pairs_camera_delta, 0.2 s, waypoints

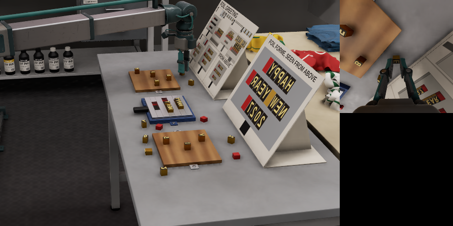R 54 -177 2240, -2 91 41, 57 -33 75, 17. Base. Camera 808, 2 -91 -42

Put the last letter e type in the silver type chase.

position x=-1 y=-37 z=-28 rotation rx=+0.1 ry=-3.6 rz=-1.7 grip=-10 | base forward=+0 left=+0 turn_left=+0.0
